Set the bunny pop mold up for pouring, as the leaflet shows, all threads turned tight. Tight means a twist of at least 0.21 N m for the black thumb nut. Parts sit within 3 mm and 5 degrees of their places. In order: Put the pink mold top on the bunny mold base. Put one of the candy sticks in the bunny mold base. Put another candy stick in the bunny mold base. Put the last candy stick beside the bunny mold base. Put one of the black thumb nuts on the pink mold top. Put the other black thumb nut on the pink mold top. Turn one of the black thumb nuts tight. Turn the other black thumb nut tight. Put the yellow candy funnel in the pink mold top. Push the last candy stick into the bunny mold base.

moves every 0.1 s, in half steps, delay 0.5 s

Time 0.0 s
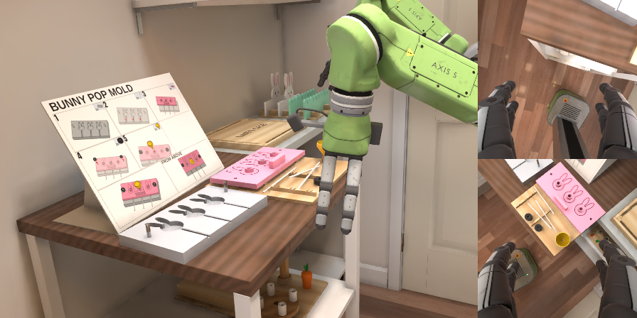C517 R564547537464592488465499593126t518426647i518574647m482574647r482426647e641535515 L536573419488599511526492596126t518574647i518426647m482426647r482574647e616540411

R504498501 L502498500
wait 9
B503502502
B510509506
B520518511
B529526516
B537533520
B543538523
B545541525
B545541525
L508496497 B543539524
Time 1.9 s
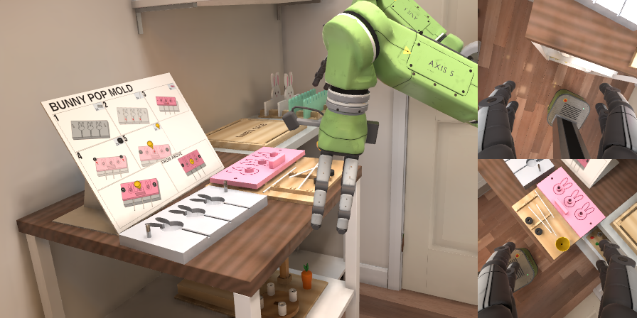C517 R559546535463592487463499593126t518426647i518574647m482574647r482426647e634535515 L533572416487599511524493597126t518574647i518426647m482426647r482574647e610540410

B540535522
B534530519
B526523515
B517515510
B507507504
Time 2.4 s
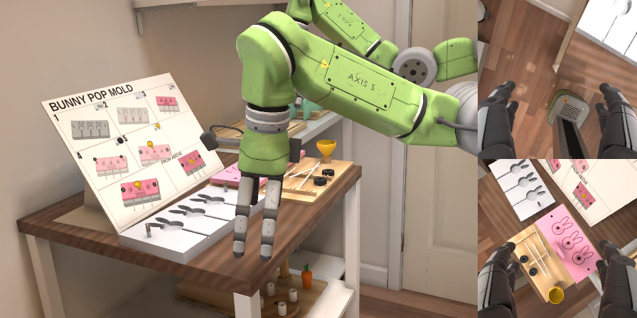C517 R517548523466593484455499589126t518426647i518574647m482574647r482426647e596535509 L502573402488599510516492598126t518574647i518426647m482426647r482574647e582540403

hold
hold
hold
hold
hold
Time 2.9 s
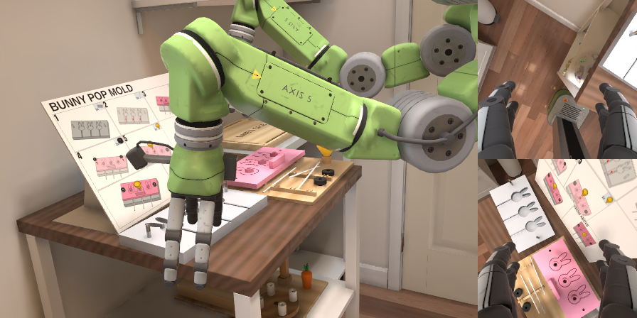C517 R488548511467593482449499586126t518426647i518574647m482574647r482426647e570535503 L482573389487599509509492599126t518574647i518426647m482426647r482574647e562540396

hold
R502498498
hold
hold
R509498507506490503500t500502500i500498500m500498500r500502500 L500498516498506500500t500498500i500502500m500502500r500498500
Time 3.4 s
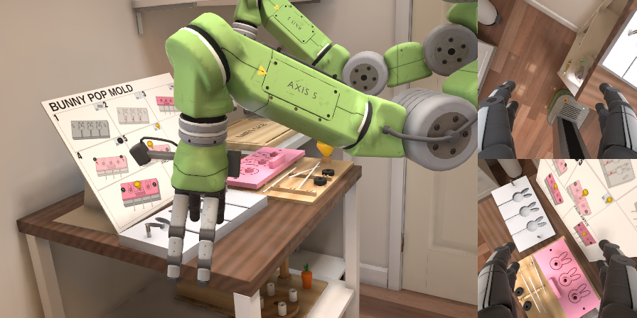C517 R490547511466592482449499586126t518426647i518574647m482574647r482426647e569535503 L483572390486599509509492599126t518574647i518426647m482426647r482574647e562540395

R512500516513476506500t500508500i500492500m500492500r500508500 L495500534498512500500t500492500i500508500m500508500r500492500
R515500524521462509500t500512500i500488500m500488500r500512500 L497500552498518502500t500488500i500512500m500512500r500488500
R522500531527452510500t500511500i500489500m500489500r500511500 L501498565496526501500t500489500i500511500m500511500r500489500
R529498540535440511500t500508499i500489499m500489499r500511499 L507496580494532501500t500491500i500511500m500511500r500489500
R534498545543428512500t500506500i500489500m500489500r500511500 L512496590494536501500t500494500i500511500m500511500r500489500
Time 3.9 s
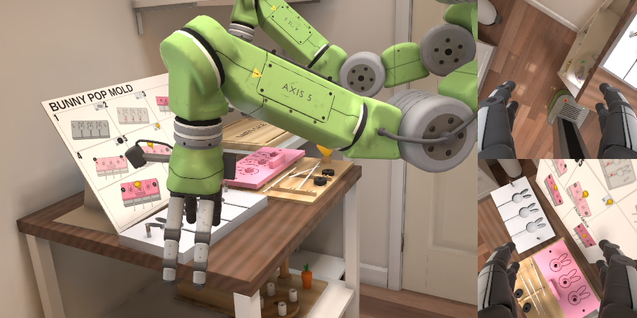C517 R489547510467592482449499586126t518426647i518574647m482574647r482426647e569535503 L482573389487599509509492599126t518574647i518426647m482426647r482574647e562540395

R536498547547420510500t500505500i500489500m500489500r500511500 L515498595496538499500t500496500i500511500m500511500r500489500e493506519
R535498551547418508500t500506500i500488500m500488500r500512500 L517500595496538499500t500495500i500511500m500511500r500489500
R533500551550418505500t500507500i500489496m500489496r500511496 L519500595496538499500t500493500i500511500m500511500r500489500
R533500551550420503500t500508500i500489492m500489492r500511492 L523500594496538499500t500492500i500511500m500511500r500489500
R536500549551420499500t500509500i500488486m500488486r500512486 L528498593496538499500t500492500i500512500m500512500r500488500
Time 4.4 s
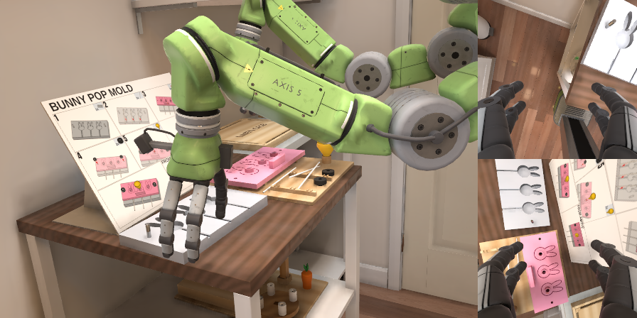C517 R494547518465593489421477557104t518440647i518560647m482560647r482440647e573536503 L482573404488599507529497596104t518560647i518440647m482440647r482560647e561540398

R536498549551420497500t500509497i500488487m500488487r500512487 L534498591496538499500t500492500i500512500m500512500r500488500
R536498549551420495500t500509493i500489491m500489491r500511491 L538498590498538500500t500491500i500512500m500512500r500488500e497504524
R536500549553420493500t500509489i500489496m500489496r500511496 L542498589498538500500t500491500i500512500m500512500r500488500e494504527
R534500549554420489500t500512487i500490499m500490499r500510499 L542498589498538500500t500490500i500512500m500512500r500488500
R534500549554420487500t500511490i500488500m500488500r500512500 L542500591496538499500t500488500i500506500m500506500r500494500
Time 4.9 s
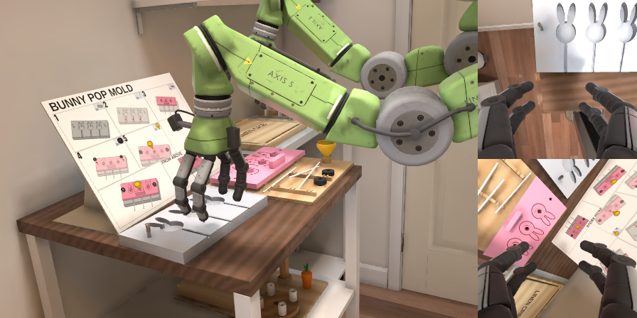C517 R503547532461592503411464473076t518450647i518541643m482541643r482459643e582536504 L487573431491599505561501579078t518551647i518456647m482456647r482544647e560540404

R534500549555422483500t500509494i500493500m500493500r500507500 L540500588496538497500t500488500i500506500m500506500r500494500
R534500549555424481500t500506498i500495500m500495500r500505500 L540498588498538498500t500487500
R534500549553426479500t500505500i500496500m500496500r500504500 L540498588498538498500t500492497i500515495m500515495r500485495
R534500549556426477500t500505500e512506500 L538498590498540498500t500498500i500501500m500501500r500499500e490480547
R534498547556426475500t500507500 L536498590498540498500t500498500
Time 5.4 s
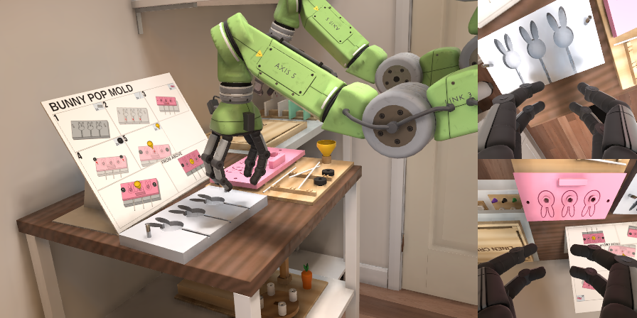C517 R511547545459590516452494413047t518463638i518526631m482526631r482474631e591538504 L496573453492600504584504555051t518539647i518472647m482472647r482528647e559539411

R536500547556428473500t500506500 L534498589498538498500t500499501
R536502549557428469500t500506500 L530500589500538498500
R534504549557430467500t500501500 L528498589500538500500
R534508547557432465500t500503498i500495497m500495497r500505497 L528498589500538500500
R534512547557434463500t500502500i500501500m500501500r500499500 L528500589500536498500
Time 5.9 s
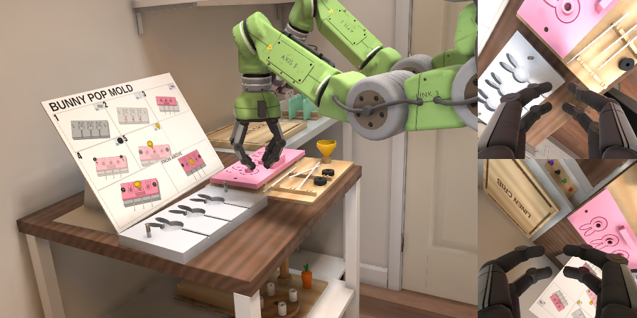C517 R521547561457584532532547418023t518476631i518515631m482515631r482485631e598540504 L508573481495600502599504516021t518522645i518485645m482485645r482515645e557535423

R532518547558436461500t500503499i500497498m500497498r500503498 L525500580500534498500
R530526545556440461500t500501501i500502501m500502501r500498501e513508496 L521500569500532498500e492488559
R529534540549446464500e530506486 L516502557500526498500
R526542532545454468500e529508482 L512502546502520498500
R519544523534468476500 L508502531502514500500
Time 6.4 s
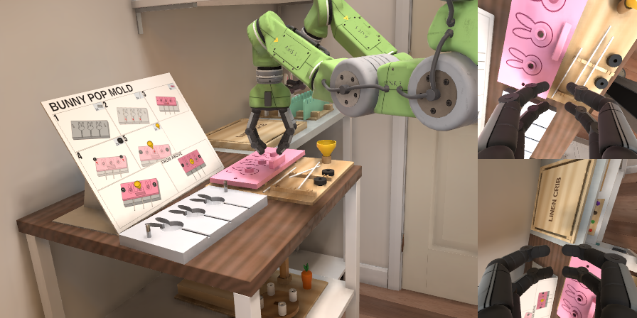C517 R529548574455578543580557480015t518483630i518514631m482514631r482486631e606543503 L516573504497600501599503483026t518521646i518479647m482479647r482521647e554530440

R513546512522480485500 L507504519502510500500
R507536505513488492500 L505502511502506500500
R504528501 L501502506
R500518498 L500502502500502500500
R500510498500500498500
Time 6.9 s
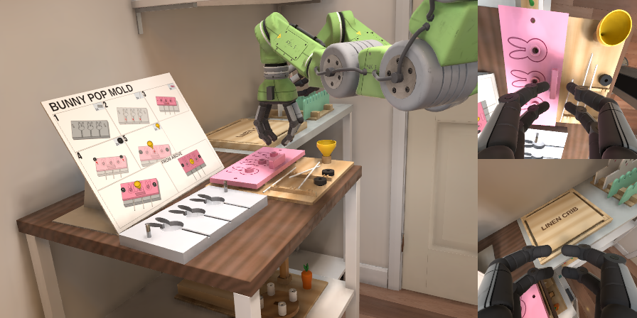C517 R538557588453569555583513554012t518485630i518514630m482514630r482486630e613545500 L522574525500600499589500454026t518521646i518479647m482479647r482521647e552525456

R500504498
hold
R501500496
hold
hold
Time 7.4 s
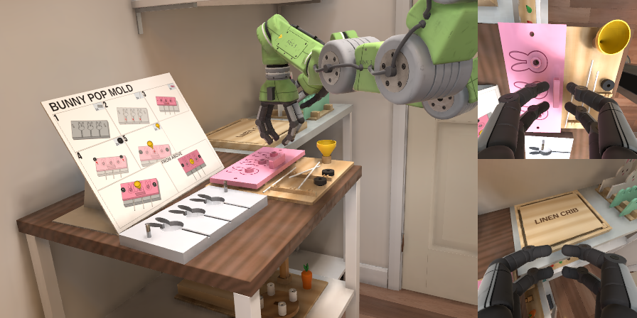C517 R540566591453567557578501563012t518485630i518514630m482514630r482486630e616549498 L523575529500600499586500449026t518521646i518479647m482479647r482521647e552525459

hold
hold
hold
R501494494 L503498494
hold
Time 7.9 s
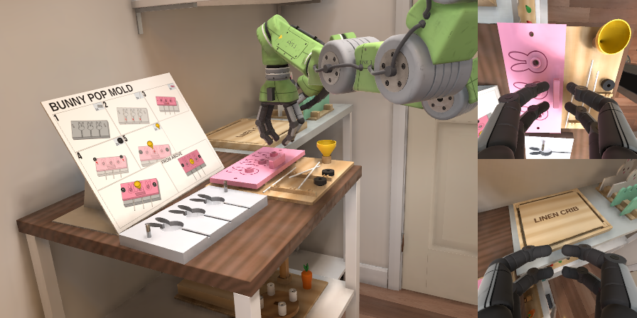C517 R539567591453567557577500563012t518485630i518514630m482514630r482486630e615549498 L523575529500600499586500449026t518521646i518479647m482479647r482521647e552525459

hold
L501496496
hold
L499500496
L493510489
L489520480502500500500
L487534478
L489542480t500498500i500503500m500503500r500497500
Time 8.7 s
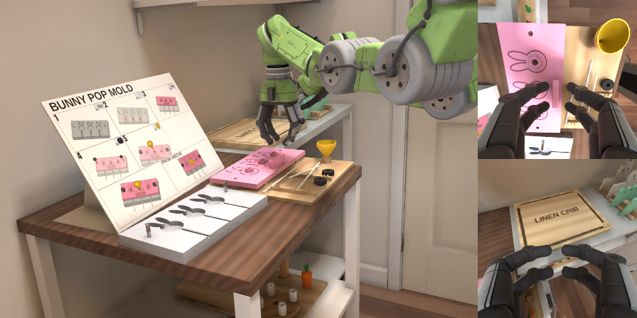C517 R539567590453567557577500563012t518485630i518514630m482514630r482486630e616549498 L524575529500600499586500449026t518521646i518479647m482479647r482521647e553525458

L494540487500500498500t500495500i500506500m500506500r500494500
L499532494
R502498498 L500520498t500495500i500506500m500506500r500494500
L502510498t500495500i500506500m500506500r500494500
L501504496t500495500i500506500m500506500r500494500
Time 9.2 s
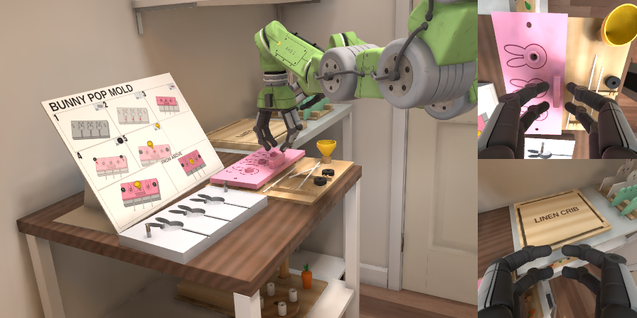C517 R539567590453567557577500563012t518485630i518514630m482514630r482486630e616549498 L522578527500600500586500449026t518521646i518479647m482479647r482521647e552528456

Lt500495500i500501499m500501499r500499499
Lt500488494i500520490m500520490r500480490
L501502496t500475486i500538476m500538476r500462476
R499498496 L500498498t500466476i500548461m500548461r500452462
R498498482494504503500 L501484496t500467478i500547463m500547463r500453463
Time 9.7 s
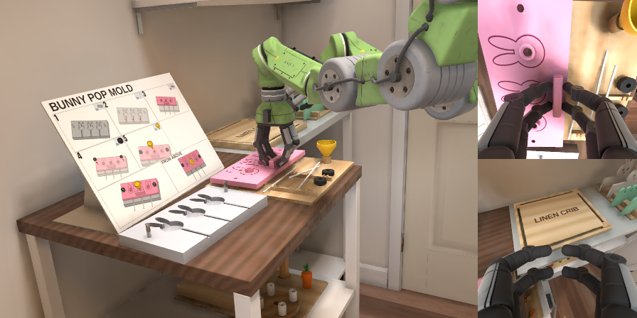C517 R540567590453567557577500563012t518485630i518514630m482514630r482486630e616549498 L520587525501600500586500449013t518515646i518486647m482486647r482514647e552532455

R495498463485510504500 L499468492
R492496440477516505500 L491456477r500455464
R487494421469522506500 L482454455t500469479
R483496401461528505500 L469460431502502502500e493514461
R479494386455534504500e493490495 L459470414e491518448
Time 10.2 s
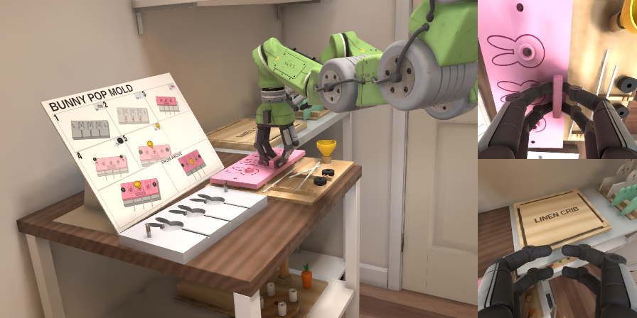C517 R539567590453567557577500563012t518485630i518514630m482514630r482486630e616549497 L520588525501600500586499449007t518512646i518488646m482488646r482511646e552532454

R478496378453540502500 L452482405
R477498376452542499500 L451490400
R479498376452544497500 L451494400
R479496376454546496500 L451496400500502502500
R479498374454548494500 L451496398
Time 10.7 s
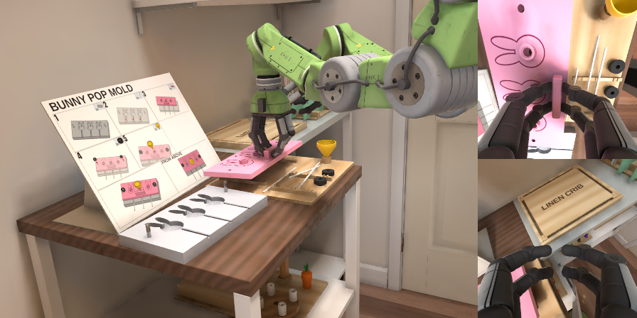C517 R537567573459578547587518546013t518485630i518514630m482514630r482486630e615547494 L516578516500600501586500448007t518511645i518488646m482488646r482511645e551532448

R479500374457548490500 L453496401
R478508378459546488500 L453496401
R478520384463546487500 L453498401
R483534401470540486500 L453498403500502502500r500455466
R487546419476532487500e481508493 L453498403
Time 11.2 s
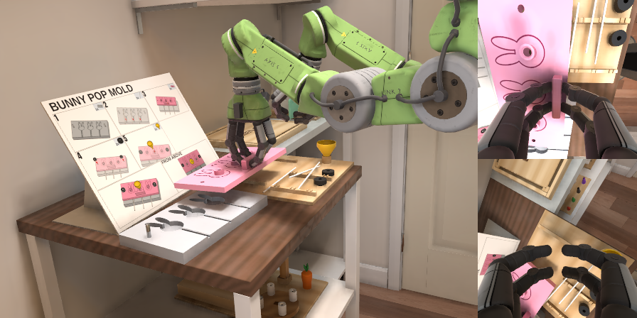C517 R531567539473593524596528498013t518485630i518514630m482514630r482486630e609542492 L503576490500600501585501448007t518511645i518488646m482488646r482511645e550536432

R491552446483522492500 L455496403
R496554467488512496500 L455496403
R500544484494506499500 L455496403500502502500
R501532492 L455496403
R502520498498500500500 L455496403
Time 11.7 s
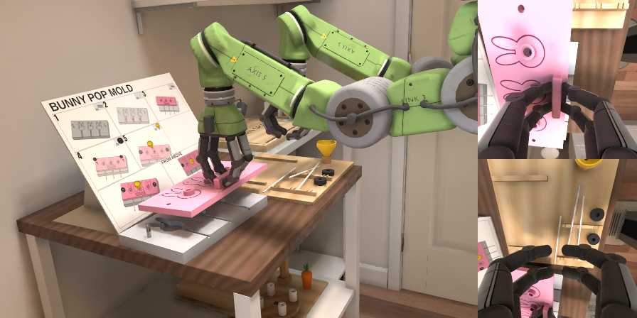C517 R525572507488599499586510450013t518485630i518514630m482514630r482486630e601540490 L489576463500600502585501447007t518511645i518488646m482488646r482511645e549538419

R502512500 L453496403499500504500
R502506500 L454496405
R504504499 L454496405500502502500
L454496405500502502500
L454496405
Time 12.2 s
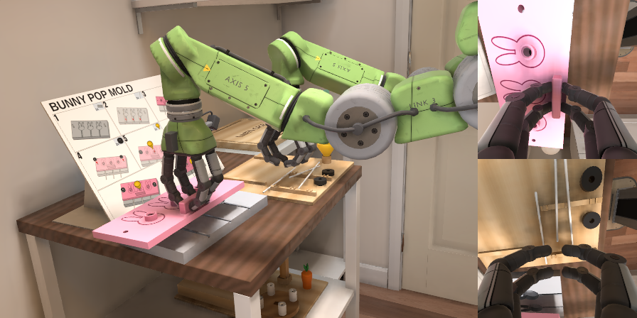C517 R523584498493599492580501440013t518485630i518514630m482514630r482486630e600545488 L477576439500600502584501446007t518511645i518488646m482488646r482511645e545539410

L458494409
L461494416499500504500
L465494429499502504500i500547462m500547462
L472494442
L480494457
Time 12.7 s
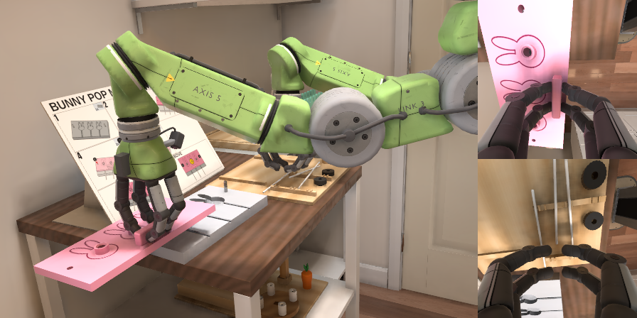C517 R523587498493599491580500440013t518485630i518514630m482514630r482486630e600546488 L462577409499600502583502445007t518511645i518488646m482488646r482511645e536538402

L488496470
L492496483
L497494492
hold
L504496501
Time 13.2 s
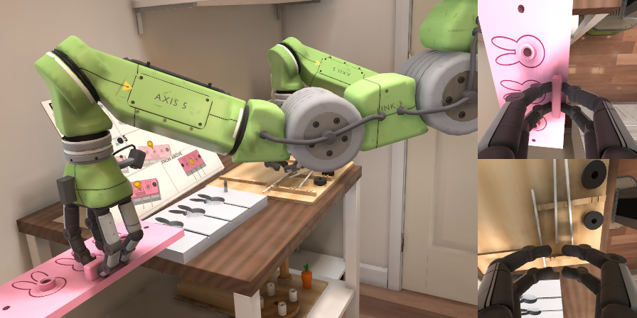C517 R523587498493599491580500440013t518485630i518514630m482514630r482486630e601546488 L451576387499600503583503444007t518511645i518488646m482488646r482511645e526536393

hold
hold
L504496501502500502500
hold
R505500505
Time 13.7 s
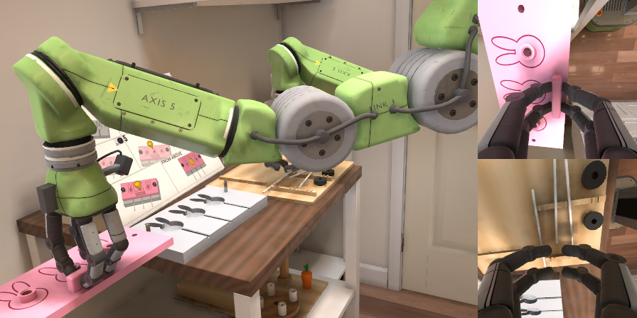C517 R523587498493599491580500440013t518485630i518514630m482514630r482486630e601546489 L448576382498600502583503444007t518511645i518488646m482488646r482511645e523535391

hold
hold
hold
R502510502
R502524502500502500500
R502528502 Lt500469480r500456467
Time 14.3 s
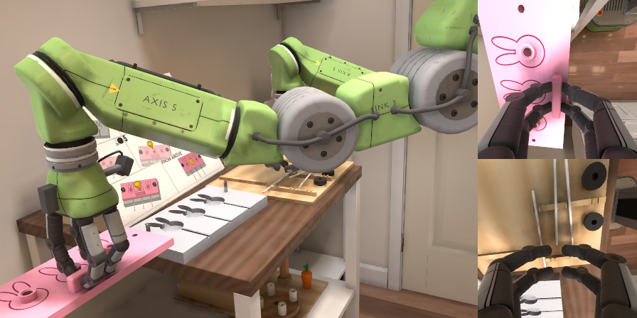C517 R524587498493599491580500440013t518485630i518514630m482514630r482486630e601546489 L448576382498600503583504444007t518511645i518488646m482488646r482511645e524535391

R504524501t500503500i500498500m500498500r500502500
R504516501t500506500i500496500m500496500r500504500
R504510501
Rt500504500i500496500m500496500r500504500
Rt500503500i500496500m500496500r500504500
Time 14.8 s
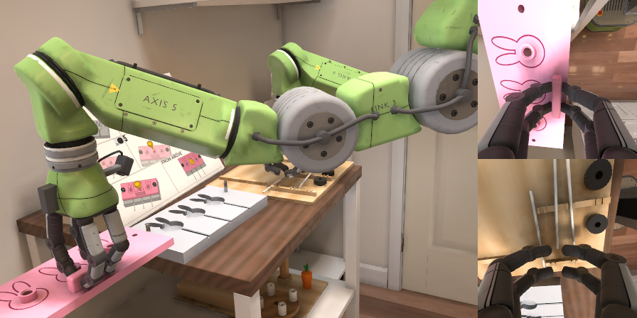C517 R524590498493599491580500439013t518485630i518514630m482514630r482486630e601548489 L448576382497600503583504444007t518511645i518488646m482488646r482511645e524535391

Rt500503500i500496500m500496500r500504500
Rt500499500i500501500m500496500r500504500
R502496502t500500499i500498499m500499500r500501500
R502482500t500502498i500495497m500497498r500503498
R501470494502496500500t500503498i500494497m500496497r500504497
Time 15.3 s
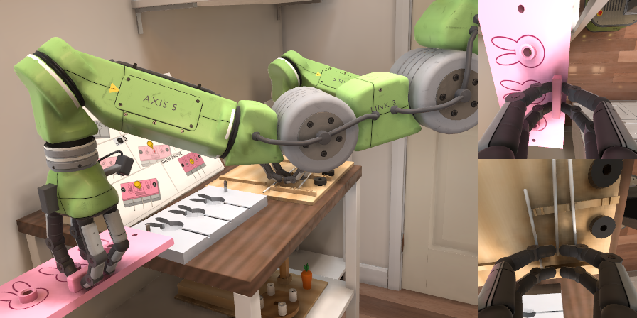C517 R524594498493599491579500439003t518491630i518510630m482510630r482490630e602550488 L448576382497600503583504444007t518511645i518488646m482488646r482511645e524535391

R492468469504480503500t500504498
R484470443504462503500
R473478418506446501500 L502496500
R465486400508434501500
R463492390508428503500
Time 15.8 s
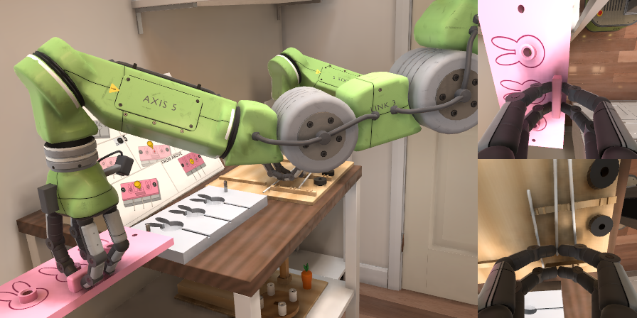C517 R523591498493599491580500440000t518492630i518508630m482507630r482493630e601549489 L448576382498600503583504444007t518511645i518488646m482488646r482511645e524535391

R463496388506426503500
R463498386506426501500
R463498386506426501500
R465498390504426501500
R466500394502430500500e470484472 Le500488500
